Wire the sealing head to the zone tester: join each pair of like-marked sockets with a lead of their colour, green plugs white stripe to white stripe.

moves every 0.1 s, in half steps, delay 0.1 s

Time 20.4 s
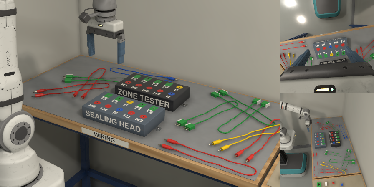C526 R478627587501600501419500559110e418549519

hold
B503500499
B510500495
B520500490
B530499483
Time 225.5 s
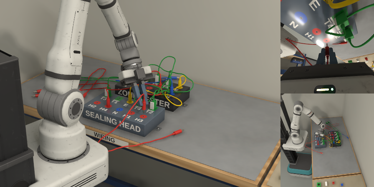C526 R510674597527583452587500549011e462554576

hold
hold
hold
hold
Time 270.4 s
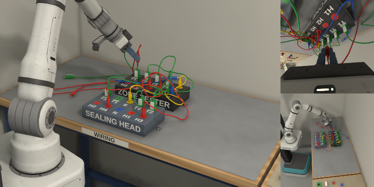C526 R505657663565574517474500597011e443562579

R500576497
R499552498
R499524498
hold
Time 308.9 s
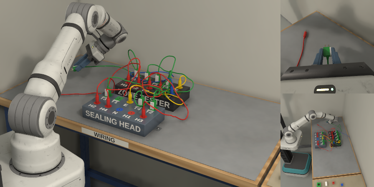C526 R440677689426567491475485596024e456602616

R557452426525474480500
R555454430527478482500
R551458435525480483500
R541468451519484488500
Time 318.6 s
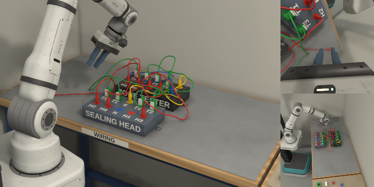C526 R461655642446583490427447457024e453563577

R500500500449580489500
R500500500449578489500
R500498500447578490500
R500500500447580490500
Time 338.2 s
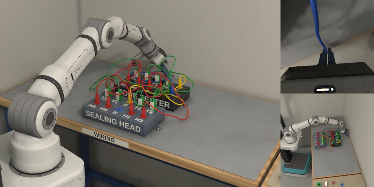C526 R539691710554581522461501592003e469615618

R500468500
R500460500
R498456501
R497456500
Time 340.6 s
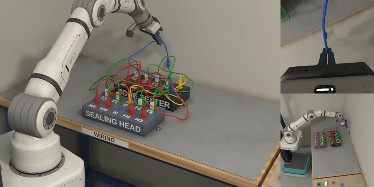C526 R529656713549579538439500579003e462594609

R460494513500462500500
R460496513501460502500
R459494512503460500500
R460494511502462499500
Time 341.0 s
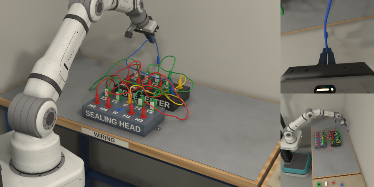C526 R520654716536578550419500559003e461588605

R466496508500470500500
R472500506501476502500
R478500504501478502500
R478500504500478500500
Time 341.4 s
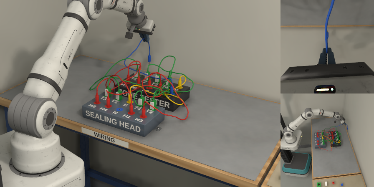C526 R514654718525578558409500540003e461586603

R469500506500472500500
R460500508503464500500
R458500507503460500500
R458500507503460500500
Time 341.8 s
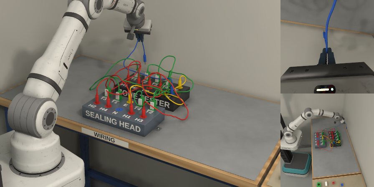C526 R507654719512577562402500519003e461585602

R458502507503460500500
R458502507503460500500
R459500506501460502500
R458502505501458502500
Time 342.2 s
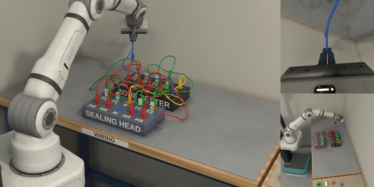C526 R498655721494576564400500491003e462586603

R457504503503458500500
R456504506503460500500
R454504505502460503500
R454508505502462503500
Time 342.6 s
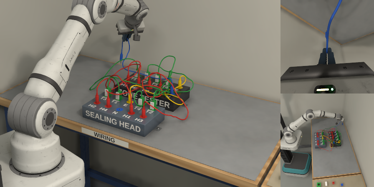C526 R489655722475576561408500462003e464590605

R454508505504462502500
R454508505504460502500
R454508505502460503500
R455508504502462503500
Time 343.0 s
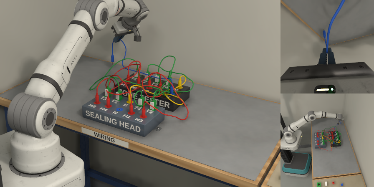C526 R479657723457574552422500437003e465597610

R458508502502464503500
R466506501502470503500
R476504501501478502500
R484502499501486502500
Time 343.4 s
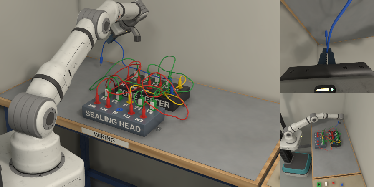C526 R471659724445572542439499421003e466607615

R492500499
R498500501
hold
hold
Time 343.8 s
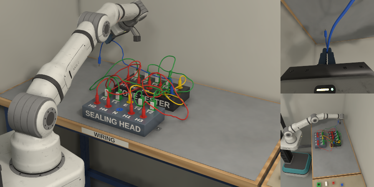C526 R470659724443572540443499418003e466610617

hold
hold
hold
hold
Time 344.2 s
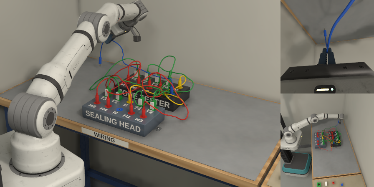C526 R470659724443572540443499418003e466610617

hold
hold
hold
hold
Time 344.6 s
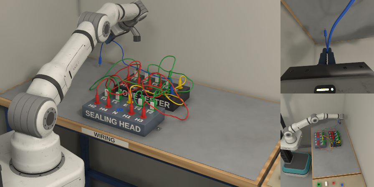C526 R470659724443572540443499418003e466610617

hold
hold
hold
hold
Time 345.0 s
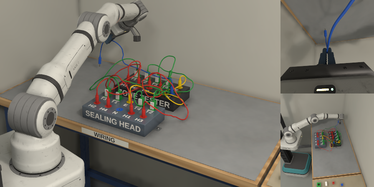C526 R470659724443572540443499418003e466610617

hold
hold
R499504498
R497512500500498500500
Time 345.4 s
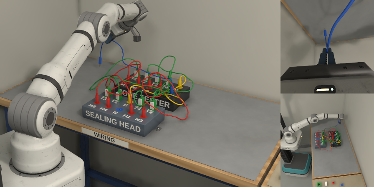C526 R470659724443572540443499418003e466610617

R499520498
R500526497500496500500
R508526491499496498500
R516526488
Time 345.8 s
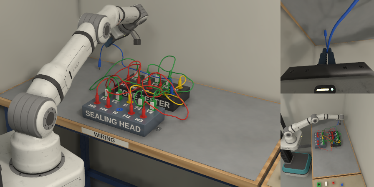C526 R470664724442572538444499417003e466611617

R522526486499498498500
R523526484499498498500
R523530484499498496500
R521532484
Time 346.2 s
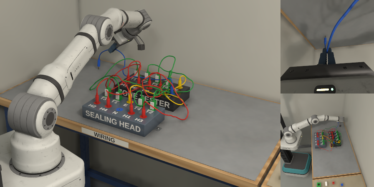C526 R475669721443573537446499416003e468613617

R517536487498500497500
R514542492496500495500
R509546495495500494500
R503548498495500494500
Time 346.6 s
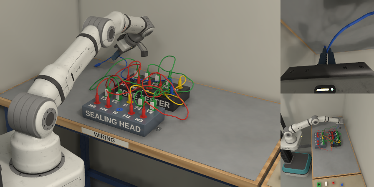C526 R478678719445576535446500416003e470614617

R497546500497500492500
R494542502497500492500
R492540503495500494500
R494538505495500494500
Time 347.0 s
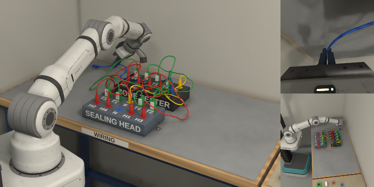C526 R478687719449579533446500416003e469617618

R494530505497500492500
R494520502
R497510500
hold
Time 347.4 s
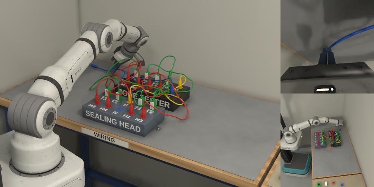C526 R476693720452582531446500416003e468620620

hold
hold
hold
R500500500
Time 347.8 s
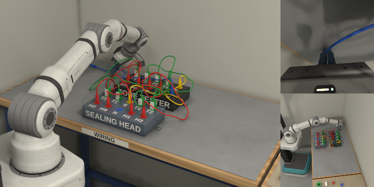C526 R476693720452582531446500416003e468620620

R500500500499500498519
hold
hold
hold
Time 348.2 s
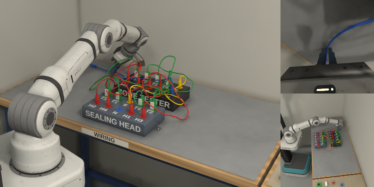C526 R476693720452582531446500416012e468621620

hold
hold
R502496499
R505486496
R508470494
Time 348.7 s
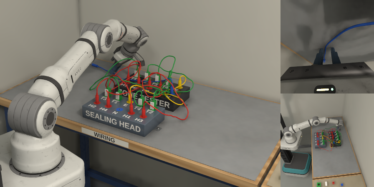C526 R477693720452582531446500416022e468621620

R513452490
R517444489
R512460493
R503484498
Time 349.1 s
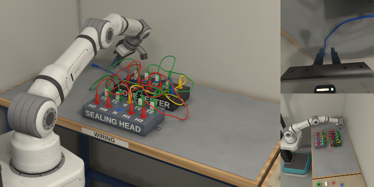C526 R480683718452582531446500416022e468616618

hold
R500500500
R500498500
R500490500
R498476501
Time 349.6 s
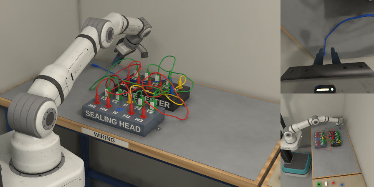C526 R480682718452582531446500416022e469615618

R495460504501502504500
R489450509502506509500
R479450516503510513500
R470454520505514519500
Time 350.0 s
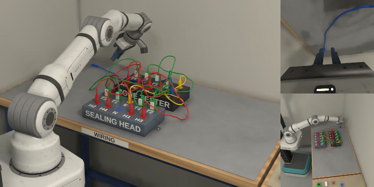C526 R479675719450581532444499417022e468613617

R468462524506516521500
R471470525505516519500
R476480518502512516500
R484488512498512514500
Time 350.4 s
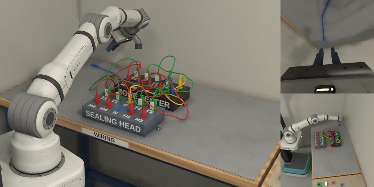C526 R473667723444572540436493423022e467611617

R494494505479532521500
R498498501454554533500
R500500500443566541500
R500500500442568542500
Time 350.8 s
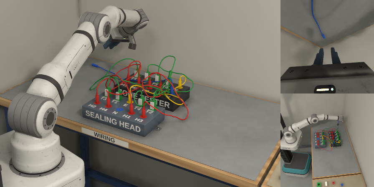C526 R470665725442569543423471442022e466610617

R500500500442568542500
R500498500441568541500
R500500500441570541500
R499500498441570541500
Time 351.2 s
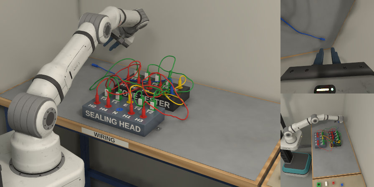C526 R471665725442569543424434503022e466611617

R499498498442568542500
R500500500442568542500
R502500499442570542500
R500500500441570541500
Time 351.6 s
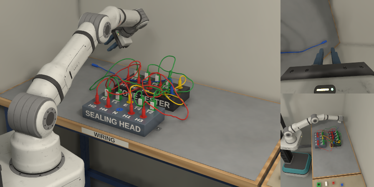C526 R470666725442569543463430562022e466611617

R500498500441568541500
R500500500442568542500
R500500500442570542500
R499500498445566540500
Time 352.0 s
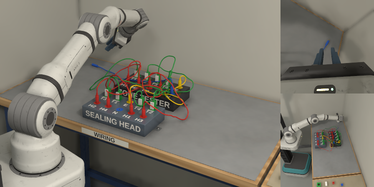C526 R470666725442569543520462590022e466611617

R494508505465544530500
R486520511489522519500
R473540521501516517500
R464556528504518522500
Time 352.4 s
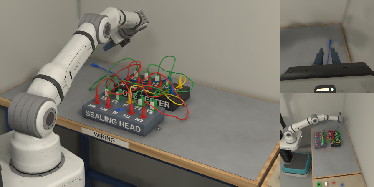C526 R469668726441567545555493583022e466611617

R463570531503518520500
R466572528502516516500
R475558520502510509500
R486538511
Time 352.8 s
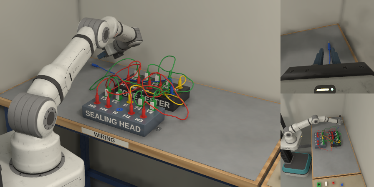C526 R462681732438557553565500576022e464617620

R494516505
hold
hold
hold
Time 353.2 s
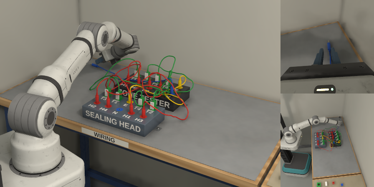C526 R460686734438556555567500575022e464620622

hold
R489508519501498502500
R475520537
R469530539500498500500
R472528526
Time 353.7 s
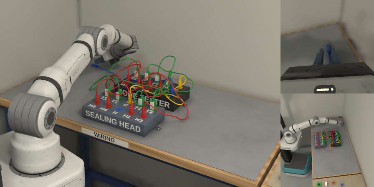C526 R458688738437556554566501575022e463626624

R481522515
R489520509
R497514502
R500508500
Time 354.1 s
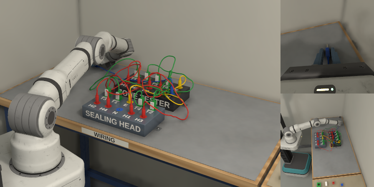C526 R453694742437556554565500576022e461634626

R500508500500500500478
hold
hold
hold
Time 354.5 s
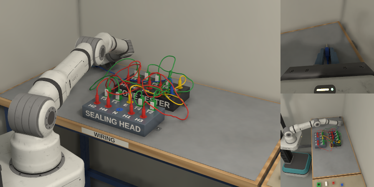C526 R454694742437555555566499575013e461635626

hold
hold
hold
hold
R498492497
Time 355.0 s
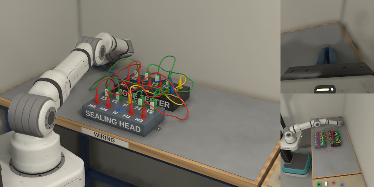C526 R454694742437555555566499575011e461635626

R498476494
R503452485504494495500
R508440471508488491500
R513444455512480486500
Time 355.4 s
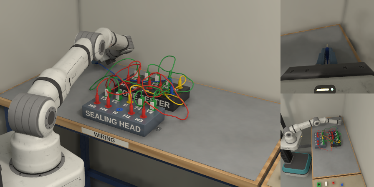C526 R454687740437556554563497577011e461630625

R513456442515474481500
R514460436519472478500
R514462433519472478500
R517464434517472479500
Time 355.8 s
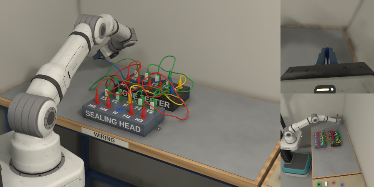C526 R457678728436559549547480586011e462613620

R517464434517470479500
R517464434519470478500
R516464435519472478500
R516466435516472478500
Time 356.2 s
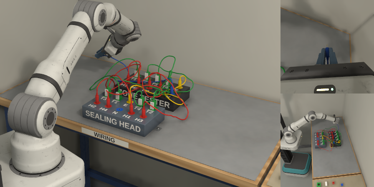C526 R460671714436563544524462589011e463599612

R516466435516472478500
R518468435517472479500
R518470435517472479500
R517478437519472478500
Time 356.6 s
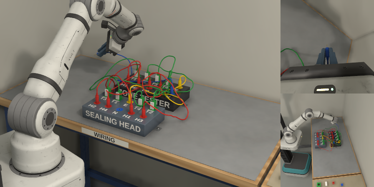C526 R464664700438568540500449586011e462587603

R516482435519470478500
R516484435517470479500
R518486435516472478500
R520488437519472478500
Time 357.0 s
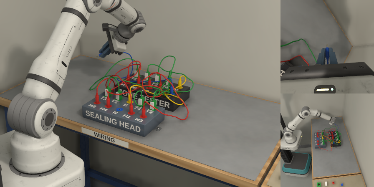C526 R467660687441572536473440576011e462577594

R517486437519472478500
R517486437517472479500
R518486435516472478500
R518488435516472478500
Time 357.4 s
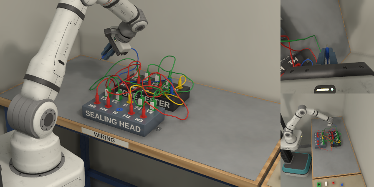C526 R471658673446577535450438560011e460570585

R517486437519472478500
R517486437519472478500
R518486438517472479500
R520488437517472479500
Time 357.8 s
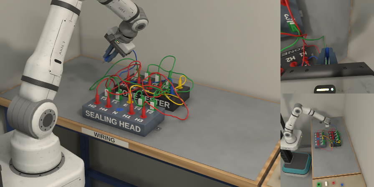C526 R474655660452581535430441539011e457563575

R520492437517472479500
R517494437519472478500
R518494438519472478500
R518496438517472477500
